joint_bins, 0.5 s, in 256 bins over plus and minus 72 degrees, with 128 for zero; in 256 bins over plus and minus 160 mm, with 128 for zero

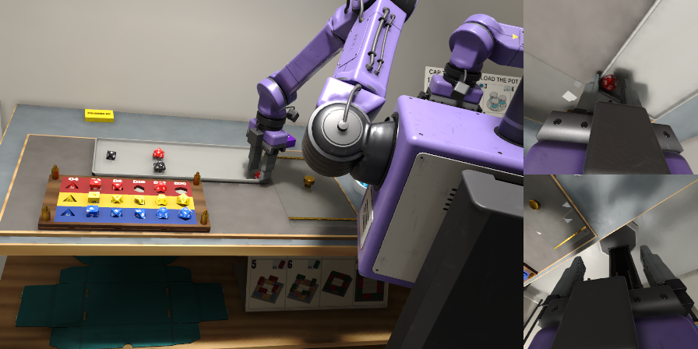R joints 120 19 86 109 86 105 -126, 358 19 1113, 0 0 -100, 0 -100 0, 94. L joints 133 -9 -26 113 58 -40 92, 437 370 892, 0 0 -100, 69 72 0, 39. Torso joints 770. Base. Camera -661 319 1519, 86 3 -50, 15 -97 19

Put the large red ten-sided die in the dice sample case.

128 128 128 128 128 128 128 255 128 128 128 128 128 128 127 63 128 128 128 128
